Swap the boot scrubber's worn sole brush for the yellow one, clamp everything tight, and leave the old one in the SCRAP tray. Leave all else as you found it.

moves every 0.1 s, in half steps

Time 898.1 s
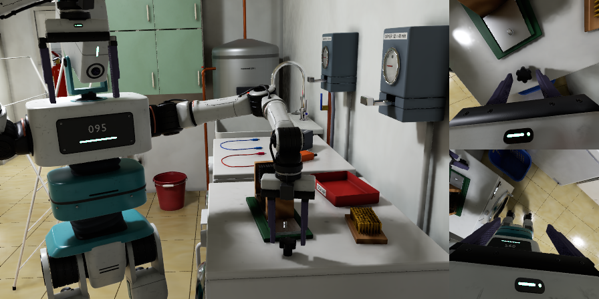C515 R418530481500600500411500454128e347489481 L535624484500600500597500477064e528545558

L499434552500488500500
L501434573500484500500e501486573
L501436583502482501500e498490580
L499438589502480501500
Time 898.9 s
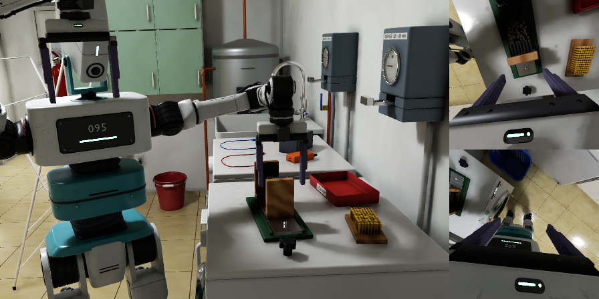C515 R418531482500600500411500454128e347489481 L536597519500600499600500504104e526548592

L500480564504486501500
L501492536504492501500
L501498513
hold
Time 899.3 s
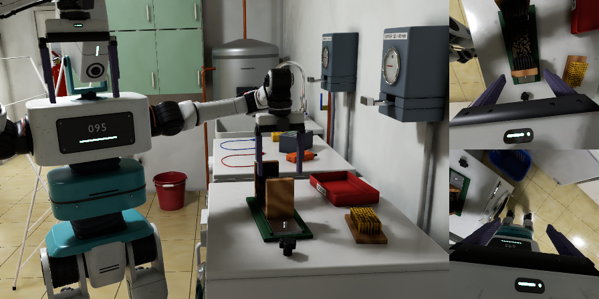C515 R418530482500600500411500454128e347489481 L536594527500600500599500511104e525553597

hold
L500522500
L500546500
L500572500
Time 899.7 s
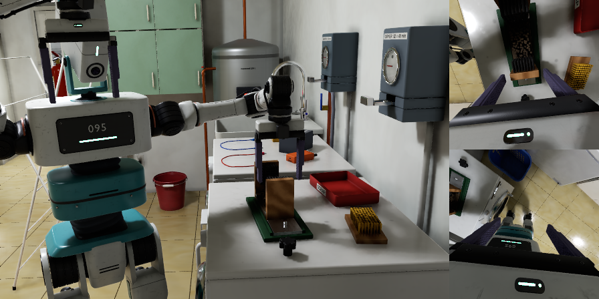C515 R418530482500600500411500454128e347489481 L536601527500600500599500511104e525554598

L503586500
L500574500
L500550500
L500526500
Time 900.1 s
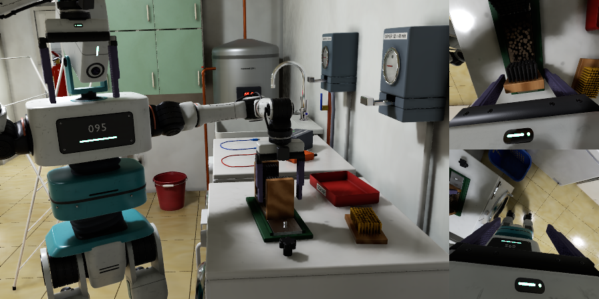C515 R418530482500600500411500454128e347489481 L536615527500600501599500511104e524557600

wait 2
L500498500500500500460
L500500500500500500460
L500502500500500500460
L500502500
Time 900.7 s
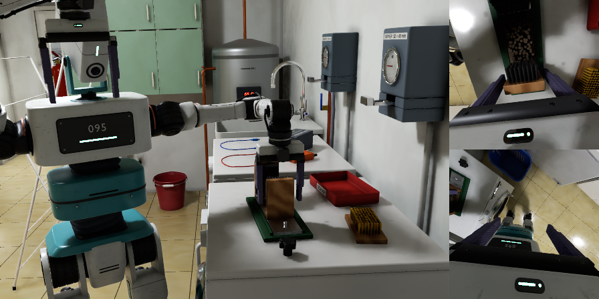C515 R418530482500600500411500454128e347489481 L536616528500600500599500511098e524558601

L500500500500500500460
L500500500500500500460
L500500500500500500490
L500500500500500500490
L500500500500500500490
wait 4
L500484500
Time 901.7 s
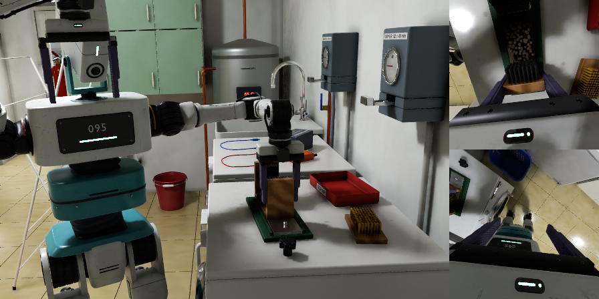C515 R418531482500600500411500454128e347489481 L536616528500600500599500511081e524558601

L500468500
L500452497
L494448495498500499500
L476456482
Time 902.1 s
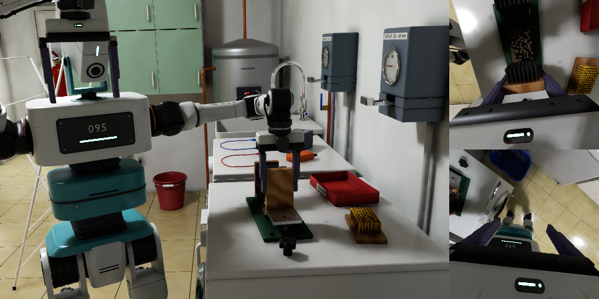C515 R418530482500600500411500454128e347489481 L535607527500600500599500511081e524556599

L451472469
L426492463
L406506468e505476479
L401518487
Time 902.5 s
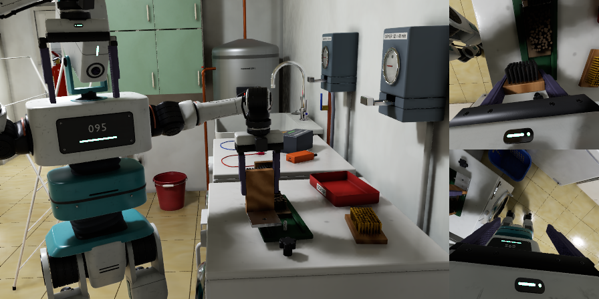C515 R418530481500600500411500454128e347489481 L518606520501600501599499511081e526551594

L404528506
L418542517
L441546519
L469542512
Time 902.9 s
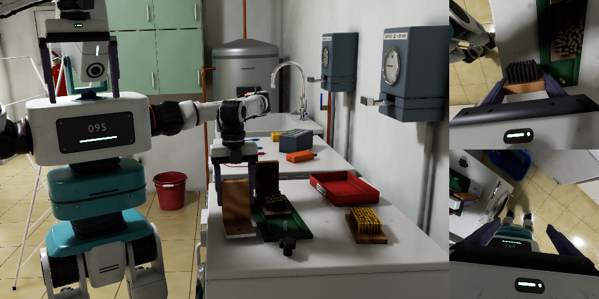C515 R418531482500600500411500454128e347489481 L502616524500600500599500511081e526552594

L489534505
L500516500
L500502500
hold
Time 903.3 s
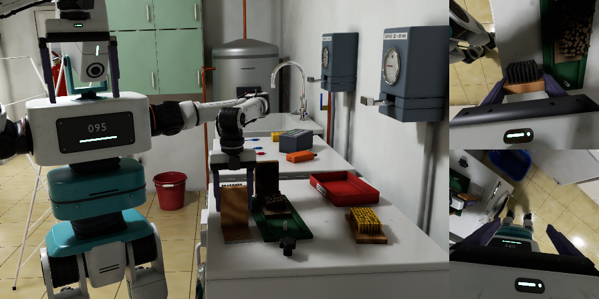C515 R418530482500600500411500454128e347488481 L502619524500600500599500511081e526554595

hold
L500502500500500500524
hold
hold
hold
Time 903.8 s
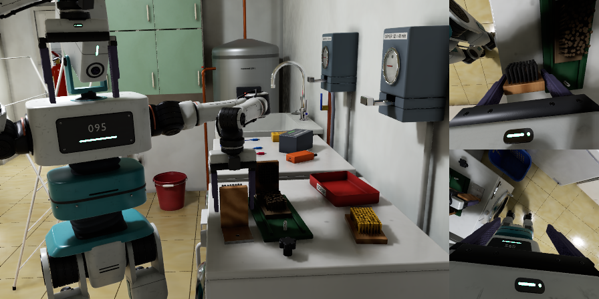C515 R418531482500600500411500454128e347489481 L502619524500600500599500511102e526554595

hold
hold
L500496500
L500472500
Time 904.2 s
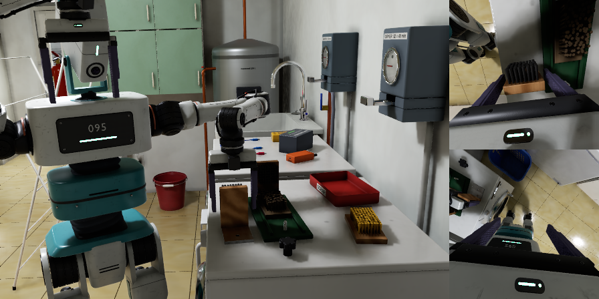C515 R418531482500600500411500454128e347489481 L502618524500600500599500511105e526554595

L500442500
L500416500
L502406504500500500485
L512430524
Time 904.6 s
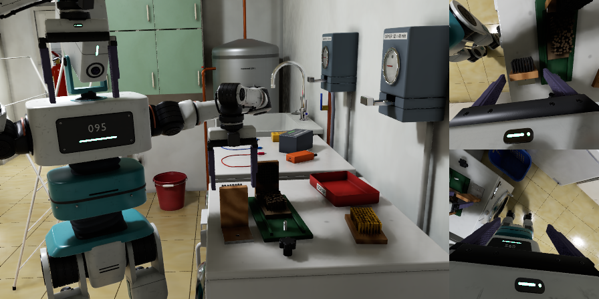C515 R418531481500600500411500454128e347489481 L502601524500600500599500511105e526550594

L523462547
L540490567
L555510577e469574566
L565526573
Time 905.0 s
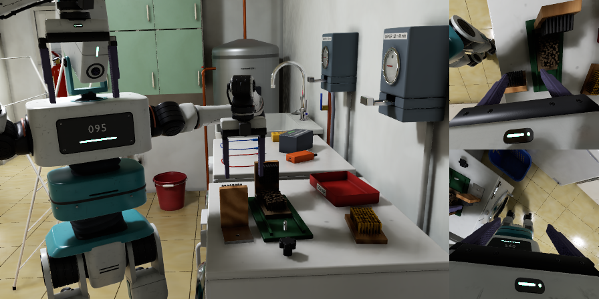C515 R418531482500600500411500454128e347489481 L512600539500600499599501511090e521561606

L573536563e463556554
L579544551e463526550
L581550542e468502544
L567552527e477488531
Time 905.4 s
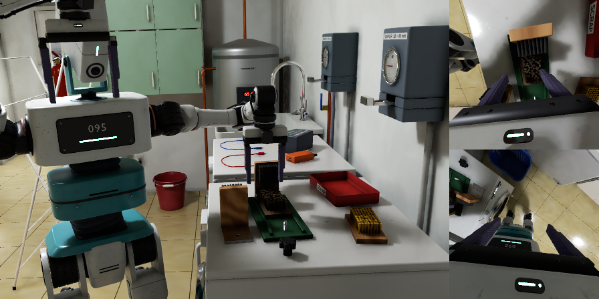C515 R418531482500600500411500454128e347489481 L529609549499600500599501511090e513569617

L547550514e486488519
L525532506
L509512502
hold
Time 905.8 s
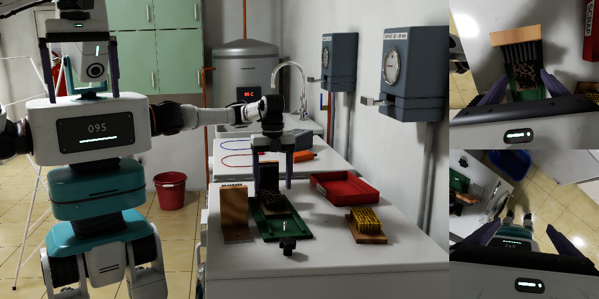C515 R418530482500600500411500454128e347489481 L533615550500600500599500511090e512567619

hold
hold
hold
L500522500
L500544500
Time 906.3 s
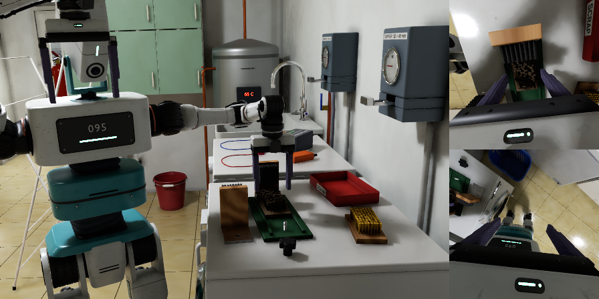C515 R418530482500600500411500454128e347489481 L533616550500600500599500511090e511567620

L500550500
L500544500
L500526500
hold
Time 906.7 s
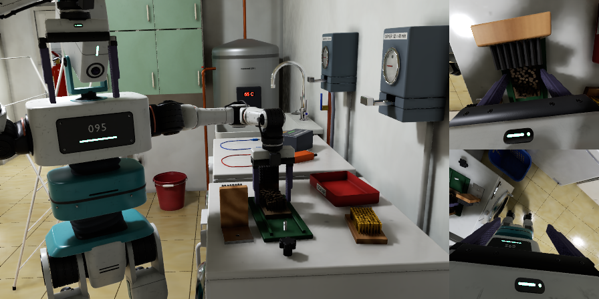C515 R418530482500600500411500454128e347489481 L533625550500600500599500511090e510567621

hold
L500500500500500500460
L500502500500500500460
L500502500500500500460
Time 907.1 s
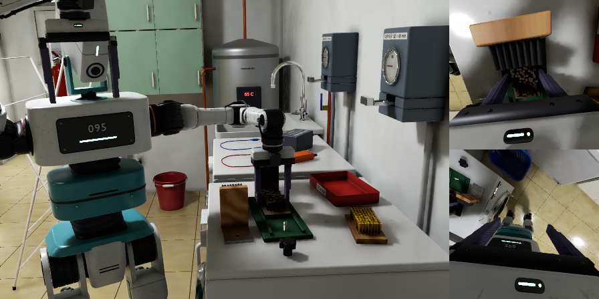C515 R418530482500600500411500454128e347489481 L533626550500600500599500511068e510567621

L500500500500500500460
L500500500500500500460
L500500500500500500490
L500500500500500500490
L500500500500500500490
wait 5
L500500490
L501500478
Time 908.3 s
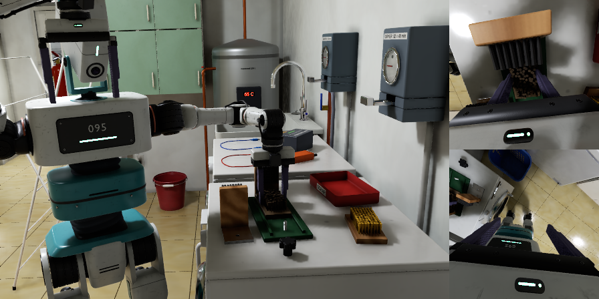C515 R418530482500600500411500454128e347489481 L533626550500600500599500511061e511567621

L505498466
L506494458
L506478455
L509462457
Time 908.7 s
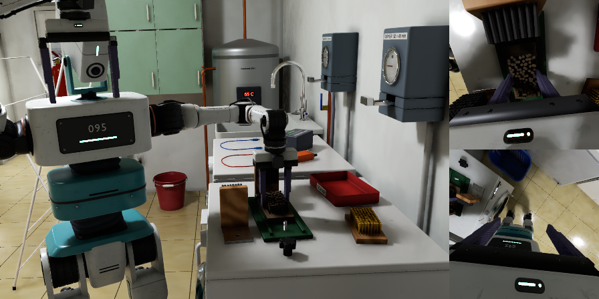C515 R418531482500600500411500454128e347489481 L534624541500600501599500511061e516563613

L526460475
L548466493
L572476506
L594482514
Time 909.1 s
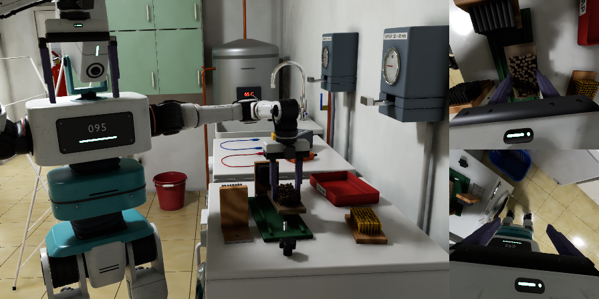C515 R418530482500600500411500454128e347489481 L544616538500600500599500511061e520561608

L599488528498498499500
L595492540
L585494557
L573496573501498498500
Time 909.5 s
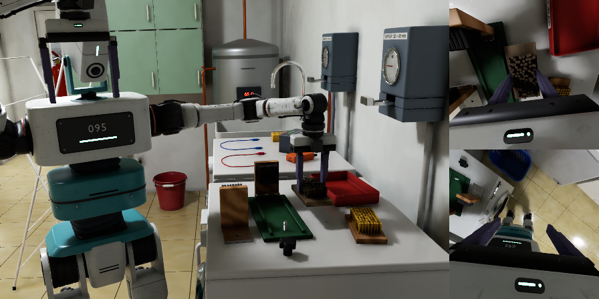C515 R418530482500600500411500454128e347489481 L565614546499600499599501512061e521560606

Re502500501 L558498587e489516519
L542500595501498498500
L529500599501498498500
L521502603501496498500
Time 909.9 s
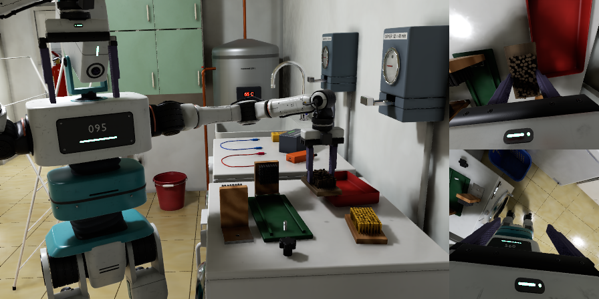C515 R418530482500600500411500454128e347489481 L575614566500600499599501513061e517563612

L524504602
L532504598
L554504579503498500500
L573504559
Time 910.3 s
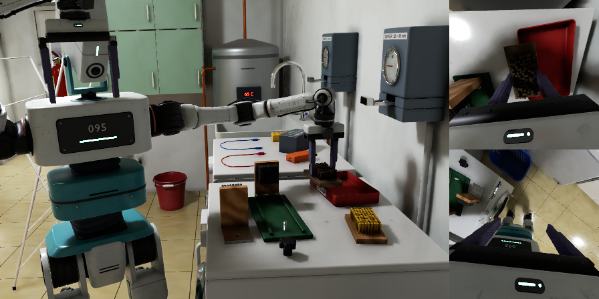C515 R418530482500600500411500454128e347489481 L583615587500600499599501515061e515564615

L577502530
L568502508
L543500499
L517498497
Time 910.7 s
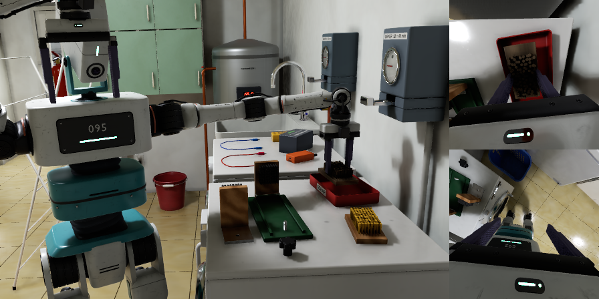C515 R418531481500600500411500454128e347489481 L596616591499600500599501515061e523558602

hold
hold
hold
hold
hold
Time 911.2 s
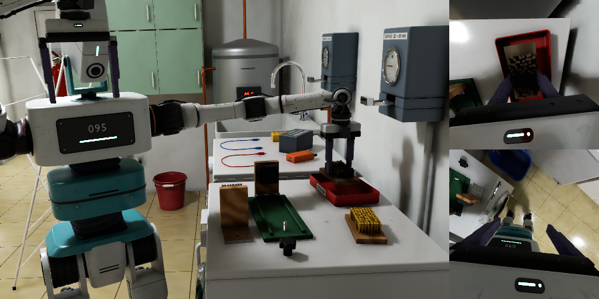C515 R418530482500600500411500454128e347489481 L597616591500600500599500515061e523558602

L501498496
hold
hold
hold
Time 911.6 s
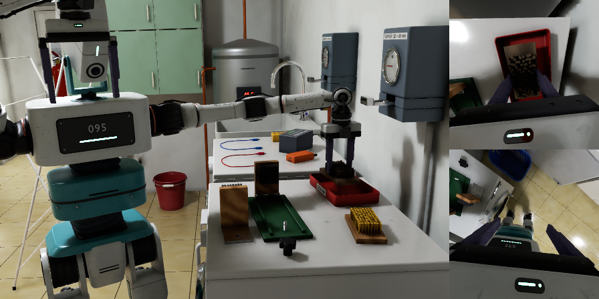C515 R418531482500600500411500454128e347489481 L597616590500600500599500515061e523558602

L497518500500498500500
L497536500
L497546500
L498546499
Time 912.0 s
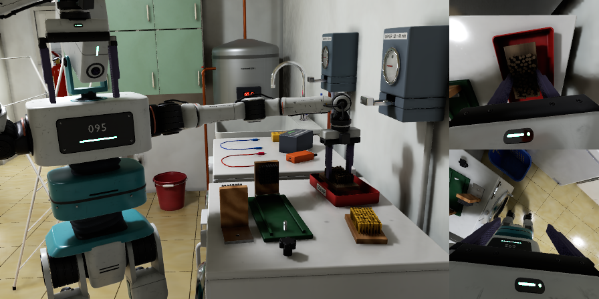C515 R418530482500600500411500454128e347489481 L597622591500600500599500516061e523559603

L500538500
L500526500
L500512500
hold
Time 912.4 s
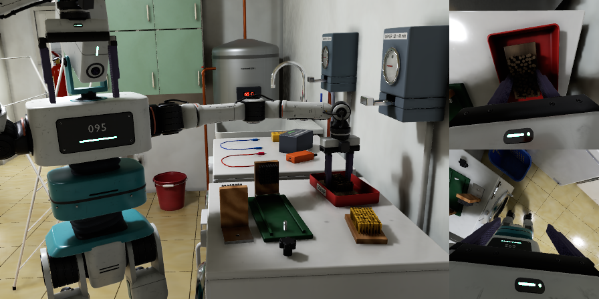C515 R418530482500600500411500454128e347489481 L597628590500600500599500516061e522559603

hold
hold
L500502500500500500514
hold
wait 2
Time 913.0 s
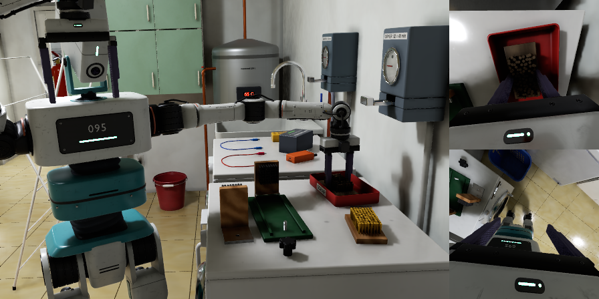C515 R418531482500600500411500454128e347489481 L596628590500600500599500516072e522559603

hold
hold
L500482500
L500452500
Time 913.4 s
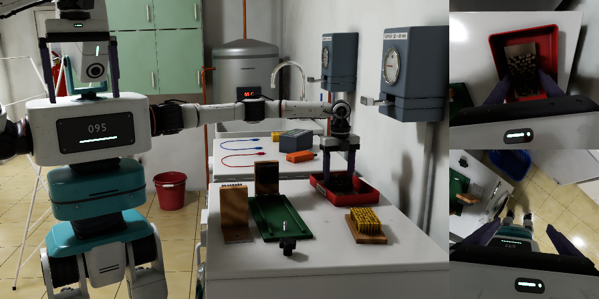C515 R418530482500600500411500454128e347489481 L597625591500600500599500516075e522559603

L486442495499500502515
L463454490
Re500500500 L445472474500502500500e469526552
L432484450e472530544
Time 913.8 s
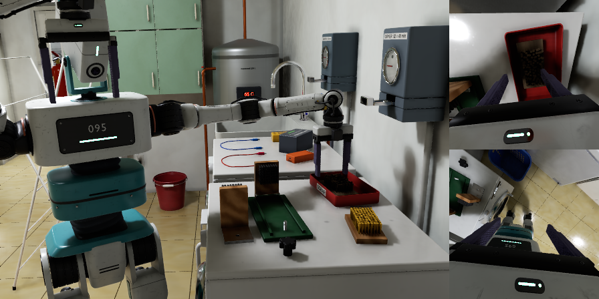C515 R418530482500600500411500454128e347489481 L588617586501600500599499516090e519561610

L440490433500504500500
L461496429
L480500446
L493502475
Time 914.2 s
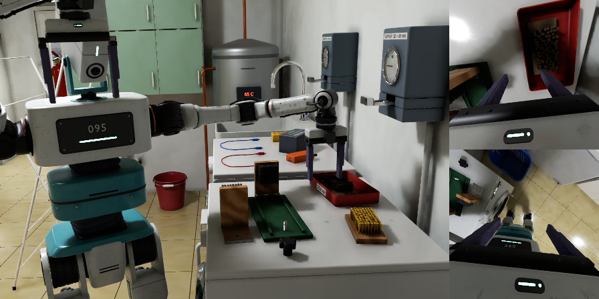C515 R418531481500600500411500454128e347489481 L580616574501600500599499514090e517563613

hold
L500500500
hold
B500500494
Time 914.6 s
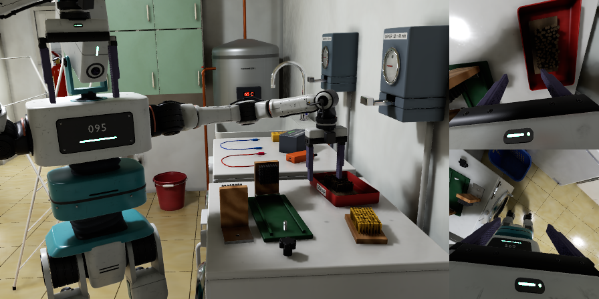C515 R418530482500600500411500454128e347489481 L580616574500600500599500514090e517563612

B500500480
L500500497 B500500463
B500500450
L500500497 B500500447
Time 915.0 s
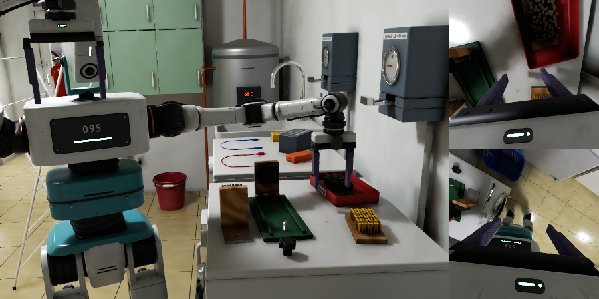C515 R409530479500600500406500465128e340489486 L581616550500600500600500502090e522563600

R498500499 L501500498 B500500454
B500500470
L500500503
R503500502 L501500506
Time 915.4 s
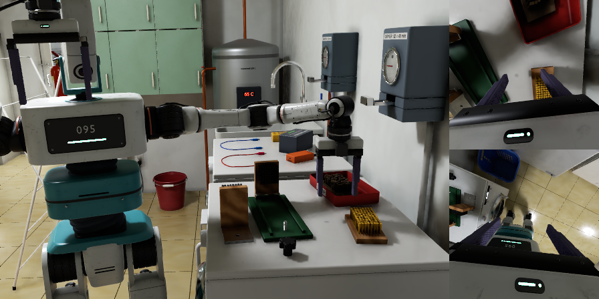C515 R403531478500600500404500473128e334489492 L580616536500600500600500495090e527563586

hold
hold
hold
hold
hold
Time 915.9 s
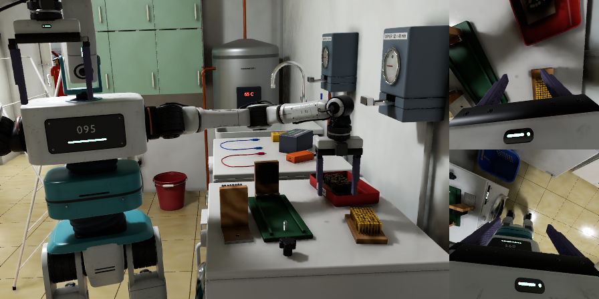C515 R403530478500600500404500472128e334489492 L581616537500600500600500495090e526563587

L509502487
L519504471500502500500
L528504451
L536506437500504500500
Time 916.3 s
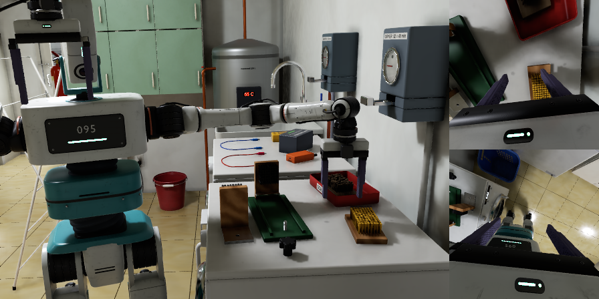C515 R404530478500600500404500472128e334489492 L584616531500600500600500494090e529560581

L544508430
L544508430501504498500
L538506438
L530504453
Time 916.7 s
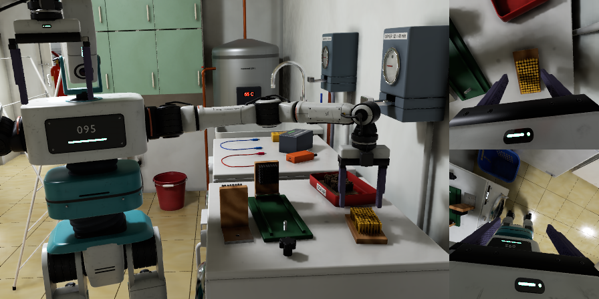C515 R404531478500600500404500472128e334489492 L593618517500600500600501491090e532555560

L518502476498502499500
hold
hold
hold
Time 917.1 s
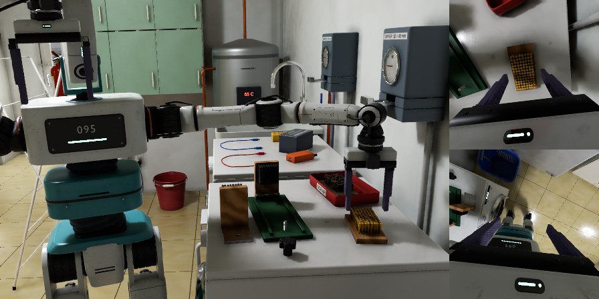C515 R404530478500600500404500472128e334489492 L595618514500600500600500490090e532554554

hold
hold
hold
L500500503
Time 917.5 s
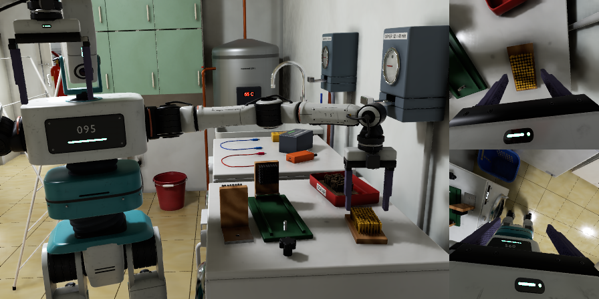C515 R404530478500600500404500472128e334489492 L595618514500600500600500490090e532554554

hold
hold
hold
L497522500
L496544499500498500500
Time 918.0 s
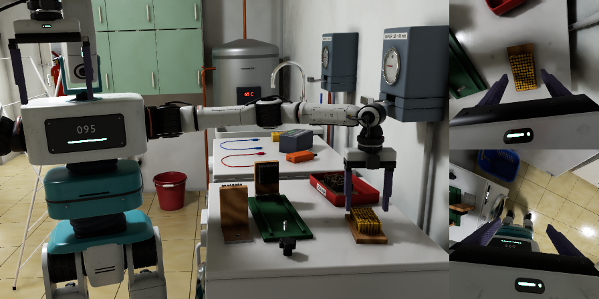C515 R403530478500600500404500472128e334489492 L595620514500600500600500490090e532555555

L497552500
L500544500500500500460
L500526500500500500460
L500510500500500500460
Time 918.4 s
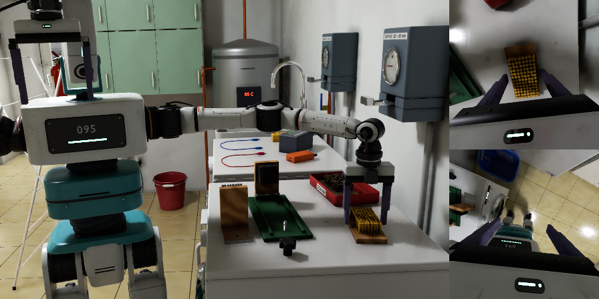C515 R404531478500600500404500472128e334489492 L595629514500600500600500491089e532557555

L500502500500500500460
L500500500500500500460
L500500500500500500490
L500500500500500500490
L500500500500500500490
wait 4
L494484505
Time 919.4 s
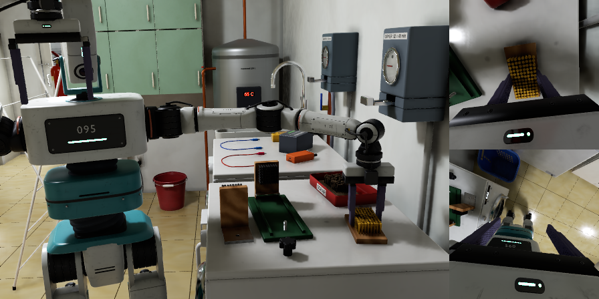C515 R404530478500600500404500472128e334489492 L595629514500600500600500491061e532558555

L486468512500498500500
L465464527500496500500
L444470543500494500500
L426474550499492502500
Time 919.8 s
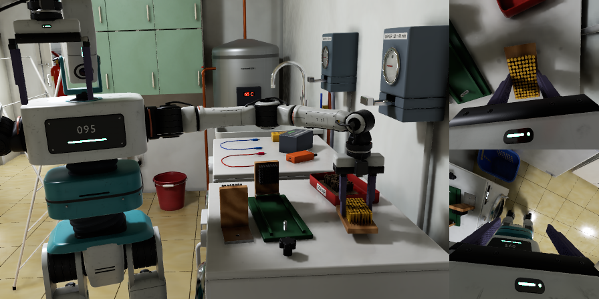C515 R404531478500600500404500472128e334489492 L587623519501600500600499494061e531558570

L414476553499492502500
L406478550500490503500e467532592
L401482547500490503500e465534581
L397486539500490503500e465532568
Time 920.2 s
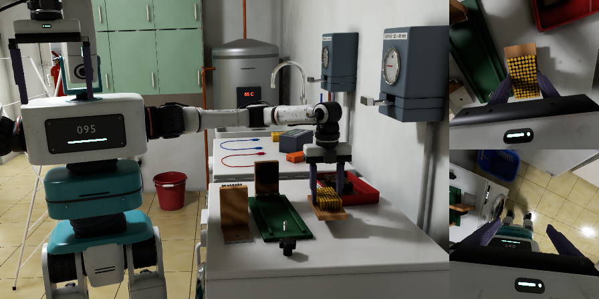C515 R404530478500600500404500472128e334489492 L568618530502600500600498501061e524564591

L394490533500490503500e465526558
L394494526500490503500e465504554
L393500521499492504500e465482551
L406510513499492504500e468470546
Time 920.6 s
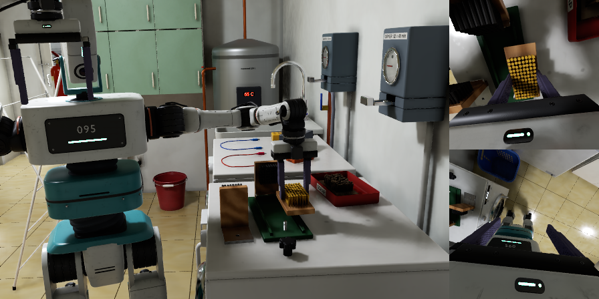C515 R404530478500600500404500472128e334488492 L545617537501600500600499508061e516566605

L428522507500494503500e476482532
L456522502
L483510500
hold
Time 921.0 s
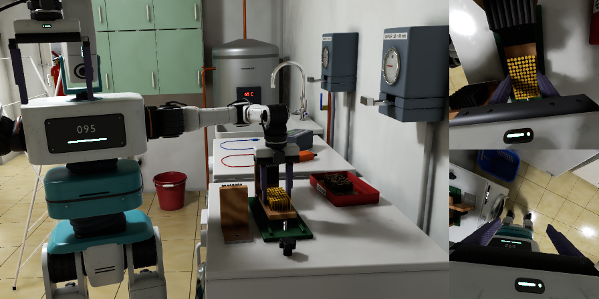C515 R404531478500600500404500472128e334489492 L535620538501600500599499511061e513564609

hold
L498502509
L497506518500498500500
L496508522
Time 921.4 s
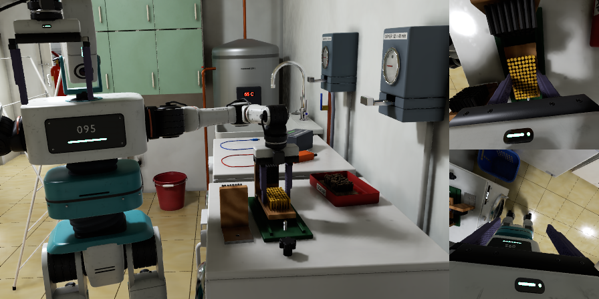C515 R404531478500600500404500472128e334489492 L535621540500600500599500511061e511564611

L498512523
L499516519
L498518516
L498516516
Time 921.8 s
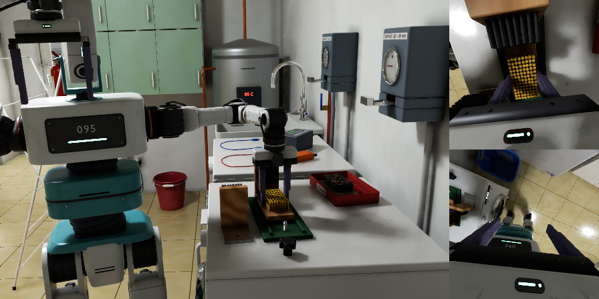C515 R404530478500600500404500472128e334489492 L534624544500600500599500511061e508564614

L497510520
L498504523
L497500525
L497500520e482508514
